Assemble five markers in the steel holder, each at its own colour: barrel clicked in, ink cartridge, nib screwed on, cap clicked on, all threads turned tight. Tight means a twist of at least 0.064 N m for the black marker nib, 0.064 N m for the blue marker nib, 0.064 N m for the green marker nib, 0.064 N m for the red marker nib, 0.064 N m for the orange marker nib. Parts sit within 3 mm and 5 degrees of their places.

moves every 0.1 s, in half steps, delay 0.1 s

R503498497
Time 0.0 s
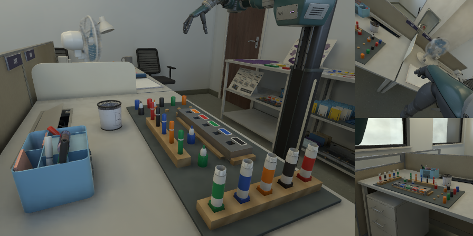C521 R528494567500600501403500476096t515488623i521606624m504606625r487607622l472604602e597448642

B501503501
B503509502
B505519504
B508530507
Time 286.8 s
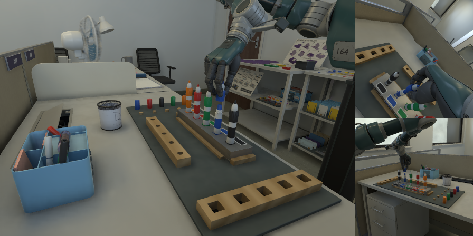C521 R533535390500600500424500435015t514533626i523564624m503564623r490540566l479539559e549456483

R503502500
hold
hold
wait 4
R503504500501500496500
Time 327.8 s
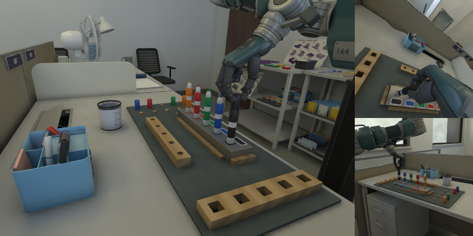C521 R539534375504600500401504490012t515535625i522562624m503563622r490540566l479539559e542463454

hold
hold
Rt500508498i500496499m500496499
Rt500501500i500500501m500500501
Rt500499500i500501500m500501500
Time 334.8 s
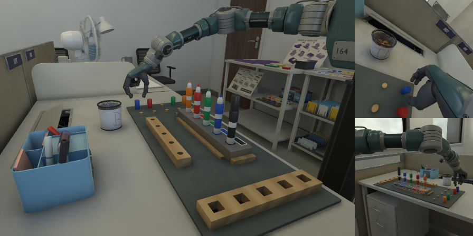C521 R462559464500600501401500485036t515521624i524573625m506572625r490540566l479539559e555482503

hold
R503502497
R503508497499502501500
R504514496
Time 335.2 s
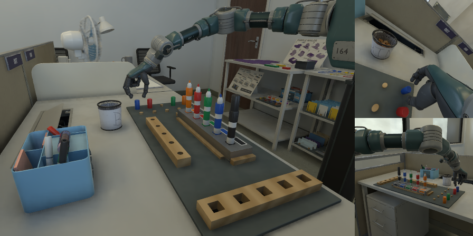C521 R462560464500600501401500484036t515521624i524573625m506572625r490540566l479539559e555482503

R504520496
R503522497e493506490
R501520499e490506487
R503516500
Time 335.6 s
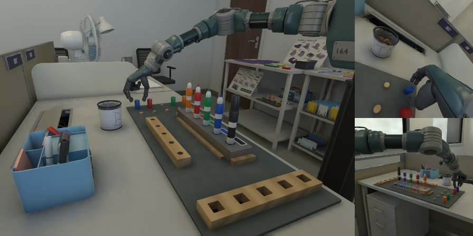C521 R462564464500600500401500485036t515521624i524573625m506572625r490540566l479539559e554484502

R503512497
R504506499
hold
hold
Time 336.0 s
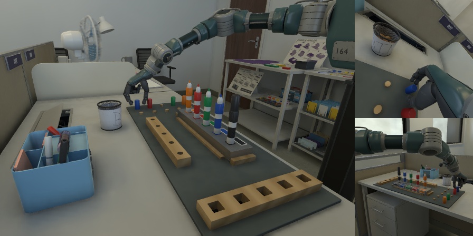C521 R461567464500600500401500485036t515521624i524573625m506572625r490540566l479539559e553484501

hold
Rt501509501i498496501m498496501
Rt500510500i498492498m498492497
Rt501511500i499492498m498492497
Rt501512499i500492498m499492497
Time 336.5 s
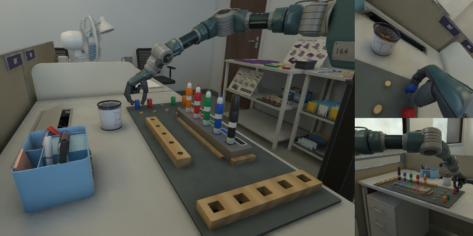C521 R462567464500600500401500485022t515529625i522567625m505566624r490540566l479539559e553484501

Rt502512498i500494499m500493498
Rt502513497i499494499m500493498
Rt501516496i499493498m500493497
Rt500516495
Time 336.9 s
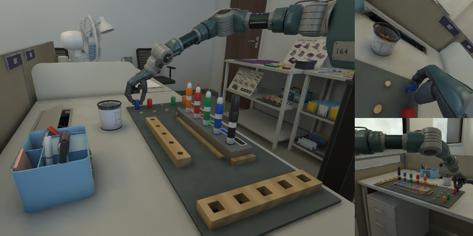C521 R462567464500600500401500485013t517535625i522563624m504562623r490540566l479539559e553484501

Rt499516495
Rt498517495
Rt497517495
hold
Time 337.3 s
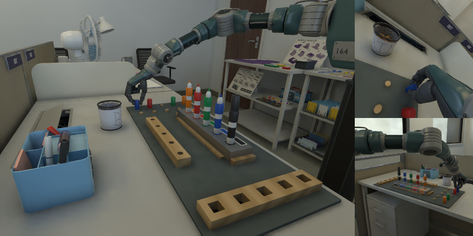C521 R462567464500600500401500485012t516536625i522563624m503562623r490540566l479539559e553484501

R503496497
R509480492
R518464482
R538456462
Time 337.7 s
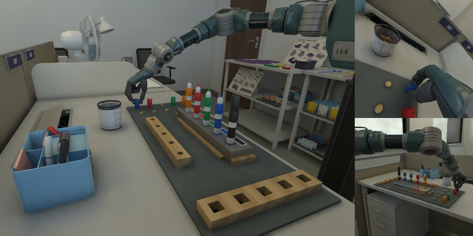C521 R462565463500600500401500485012t514536625i522563624m503563623r490540566l479539559e554484502

R558460442
R568462430
R570462428
R570462428
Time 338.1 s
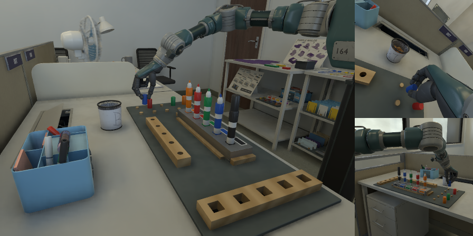C521 R474556451499600500401499485012t514536625i522563624m503563623r490540566l479539559e556480506

R570462428e499480496
R570462428
R568462427
R568464427
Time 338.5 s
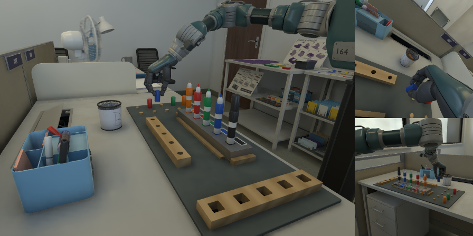C521 R488548436499600500401499485012t514536625i522563624m503563623r490540566l479539559e557476506

R567462428
R570462428
R570462428
R570464428
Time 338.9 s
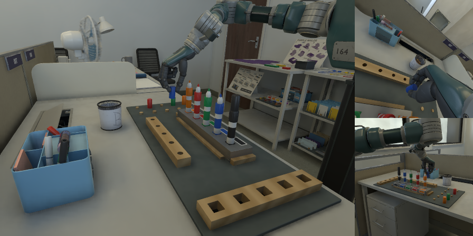C521 R501541421499600500401499485012t514536625i522563624m503563623r490540566l479539559e554473501

R568462427e478472452
R568462427e478468446
R570462428e479470445
R570464428e481472440
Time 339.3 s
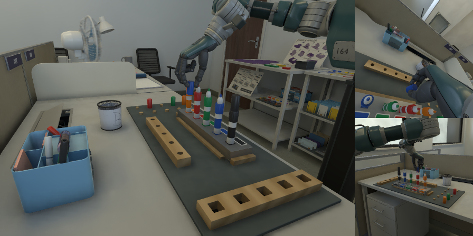C521 R515533406499600500401499485012t514536625i522563624m503563623r490540566l479539559e550467492

R568464430
R563466435
R553472445
R537488463
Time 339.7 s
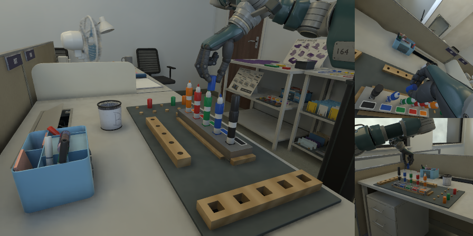C521 R528526392499600500401499485012t514536625i522563624m503563623r490540566l479539559e546462478

R521502479
R510508490
R504506496
hold
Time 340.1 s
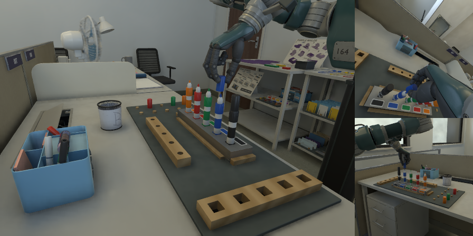C521 R532526388499600500401499485012t514536625i522563624m503563623r490540566l479539559e545460472

hold
hold
R504504501501500496500
R506508503501500490500
R506512503
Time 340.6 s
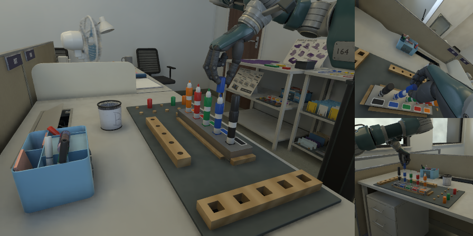C521 R532527388502600500401502485012t514536625i522563624m503563623r490540566l479539559e545461472

R503514503501500496500
R503514500
R503514500
R504520499500500500500
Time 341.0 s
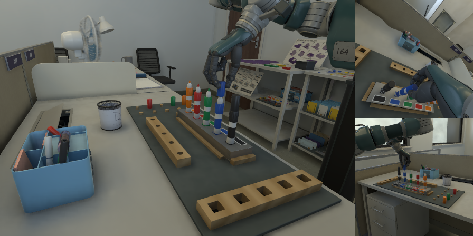C521 R532530389505600501401505485012t514536625i522563624m503563623r490540566l479539559e544462472

R503526500
R503526500
R503518500
R504510499
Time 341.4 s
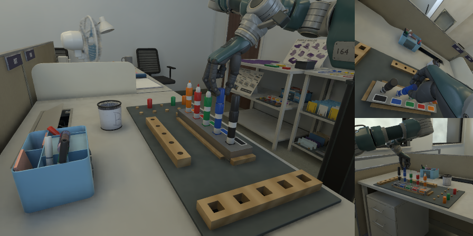C521 R533535389505600501401505485012t514536625i522563624m503563623r490540566l479539559e543465472

hold
hold
hold
Rt500508498i500497499m500496499
Rt501500500i500500501m500499500
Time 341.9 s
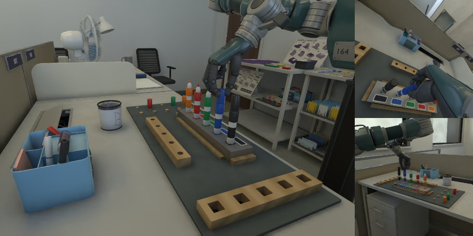C521 R533535389505600501401505485012t514536625i522563624m503563623r490540566l479539559e543465472

Rt500499500i500501500m500501500
Rt500499500i500502500m500502500
Rt499499499i500502499m500503500
Rt500498499i500503500m500503500
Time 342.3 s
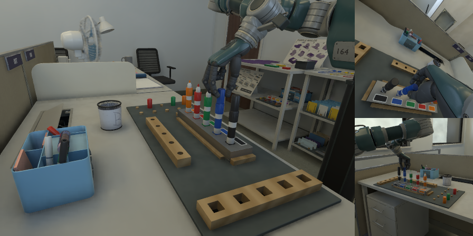C521 R533536389505600501401505485016t514534626i522564624m503565623r490540566l479539559e543466472

Rt500489499i500510501m501510502
R501498499t500487499i501510501m502510502
Rt501491500i501507501m502507502
Ri501501501m502502501
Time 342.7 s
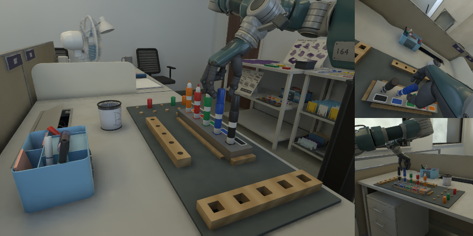C521 R533536389505600501401505485036t514523625i523574625m504575625r490540566l479539559e543466472

R503490500i501498500m502499500
R503474500499498504500i500496500m501497500
R510466501499498507500m501496500
R523468506500500508500m500497500
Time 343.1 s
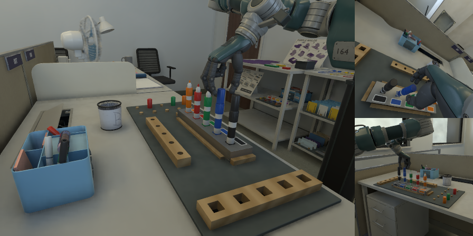C521 R533532389503600500401503485036t515522625i524572625m506574625r490540566l479539559e544465472

R528480506
R525498506e501492501
R517512503e500498500
R510518504
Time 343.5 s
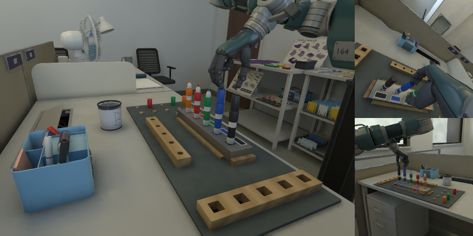C521 R537530391500600500401500485034t515522625i523571625m506571625r490540566l479539559e544462473

R507522504
R506528506m500501501
R507534507i501502500
R508540509i501503501
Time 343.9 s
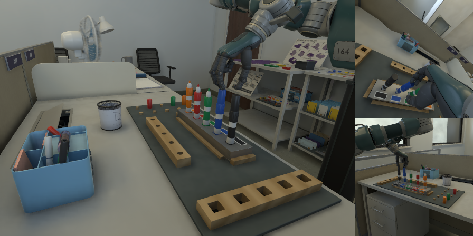C521 R537531391498600499401498485033t515522625i523569624m506570624r490540566l479539559e544462473

R508546509m500503502
R510552510i501504502m500504503
R510556510i501505503
Rm500505504
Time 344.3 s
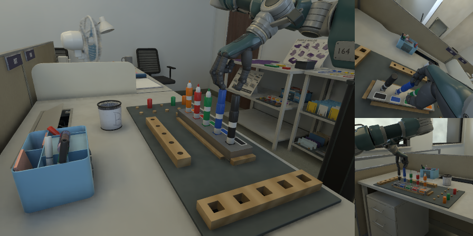C521 R538531392495600497401495485032t515522625i523569624m506569623r490540566l479539559e544463473

Ri501506503
Ri501506503m500506504
Ri501507503
hold
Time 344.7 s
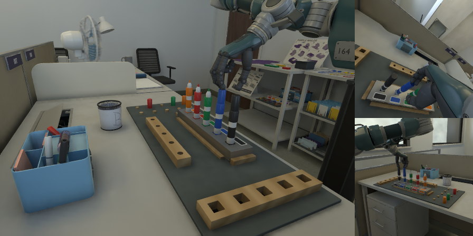C521 R538531392494600497401493485033t515522625i523570625m506570624r490540566l479539559e544463474

Rm500505504
hold
hold
R506540503i501506502m500504504
R506518500
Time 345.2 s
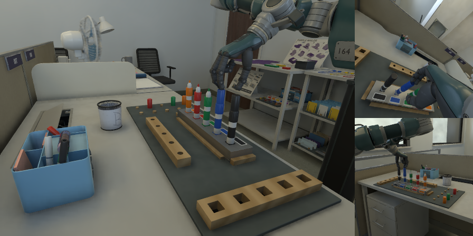C521 R538531392493600497401493485035t515522625i524572626m506573625r490540566l479539559e544463474

R501494501i501505501
R497472508m500502502
R481474541i500499499
R470488578i499496499m500498498
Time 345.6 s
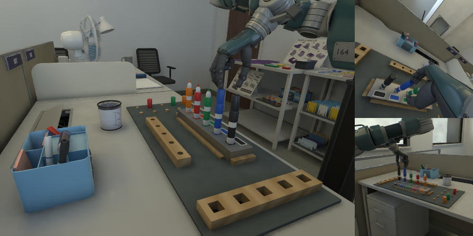C521 R537528392499600500401499485040t515522625i524577627m506576629r490540566l479539559e545461475

R463504599i499496498m500496497e539518613
R460508599
R458510595i500499499
R460512593
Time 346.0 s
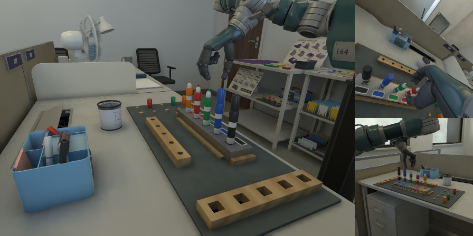C521 R530528411500600500401500485036t515522625i524573625m506573626r490540566l479539559e553464496

R460512596
R460510596
R458510597
R460510596
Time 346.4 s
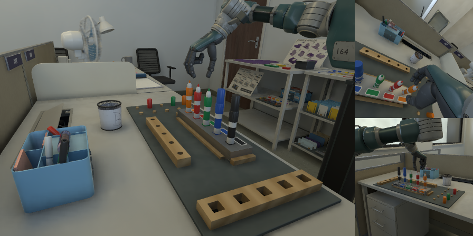C521 R521530431501600500401501485036t515522625i524573625m506572625r490540566l479539559e565472514

R460510596
R460510596
R460512596
R460514596
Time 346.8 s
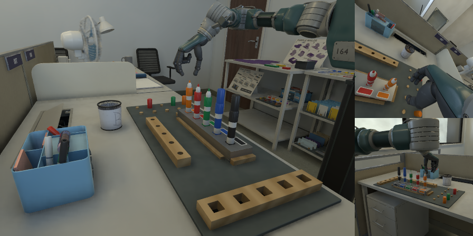C521 R512532451501600500401501485036t515522625i524573625m506572625r490540566l479539559e578480526

R461522592
R464536586
R470560572
R477578554
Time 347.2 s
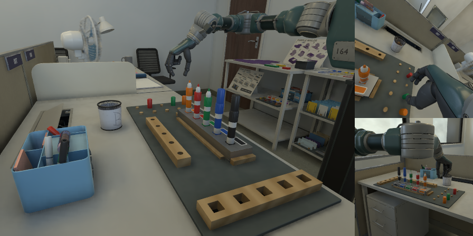C521 R504537471501600500401501485036t515522625i524573625m506572625r490540566l479539559e587484531

R487584532
R496576516
R501558504
R504536499
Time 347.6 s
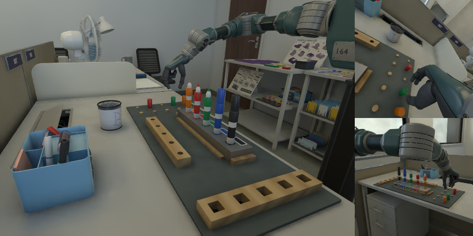C521 R500554479501600500401501485036t515522625i524573625m506572625r490540566l479539559e587485531

R503518497
R503508497
hold
R501500499
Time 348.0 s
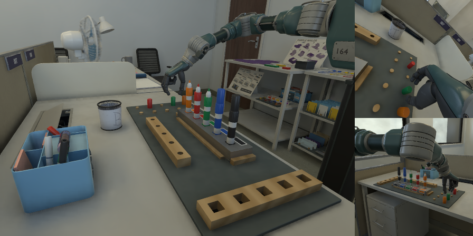C521 R500559479501600500401501485036t515522625i524573625m506572625r490540566l479539559e586485531

hold
hold
R503506500499498501500
R501512499
R501522501
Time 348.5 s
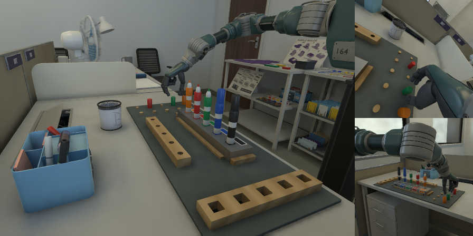C521 R500561479500600500401500484036t515522625i524573625m506572625r490540566l479539559e586485531

R501526499
R501526499
R503516497
R503508500
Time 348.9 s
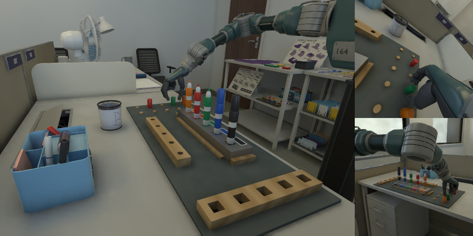C521 R500566479500600500401500484036t515522625i524573625m506572625r490540566l479539559e584485530

hold
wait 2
R503498497t500509500i498496500m498496501
Rt500511500i499493499m498492497
Rt501512499i499493499m498492497
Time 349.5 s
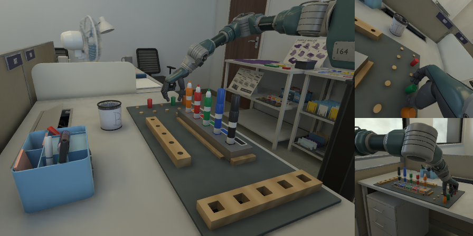C521 R500566479500600500401500484033t515523625i523572625m506572626r490540566l479539559e584485530

Rt502512499i500493499m499492497
Rt502512498i499494499m500493498
Rt501513497i499493498m500493497
Rt501516496i499493498m500492497
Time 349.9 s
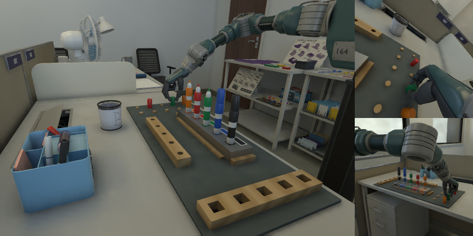C521 R500566479500600500401500484013t517535625i522564624m504563623r490540566l479539559e584485530

Rt499516495
Rt498516495
Rt497517494
hold
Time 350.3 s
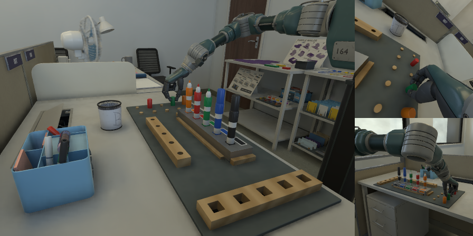C521 R500566479500600500401500484012t517536625i522563624m503562623r490540566l479539559e584485530

hold
hold
R501478499
R501454499
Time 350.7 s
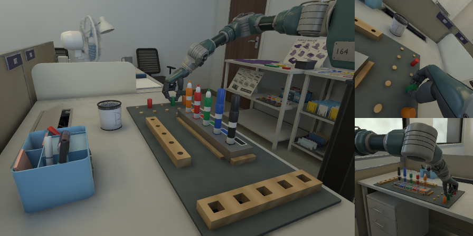C521 R500566479500600500401500484012t516536625i522563624m503563623r490540566l479539559e584485530

R503426500
R506410497
R506400492
R510400482
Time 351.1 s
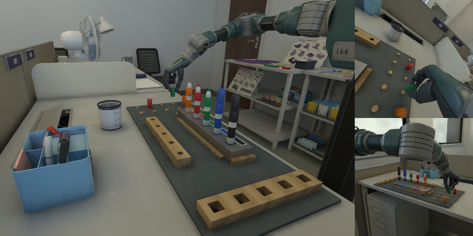C521 R500553479500600500401500484012t515536625i522563624m503563623r490540566l479539559e588485532

R517410463
R526422444
R530440425
R534458415
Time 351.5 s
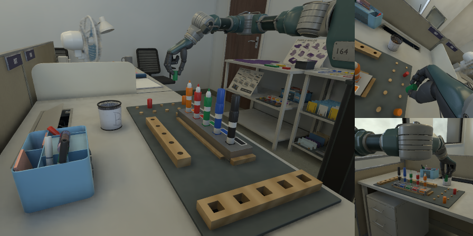C521 R503534472500600500401499484012t515536625i522563624m503563623r490540566l479539559e588484532

R539474408
R539482405
R539486405
R539486405e448460459
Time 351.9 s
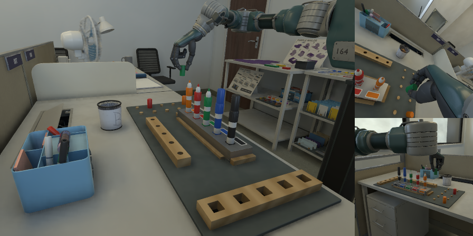C521 R510528454500600500401500484012t515536625i522563624m503563623r490540566l479539559e579481527

R540486404
R539482405
R542488405
R539486405
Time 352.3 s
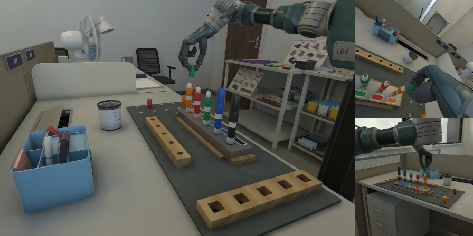C521 R517525434500600500401500484012t515536625i522563624m503563623r490540566l479539559e567473517

R539486405e445464428
R540486407
R536496420
R529508435
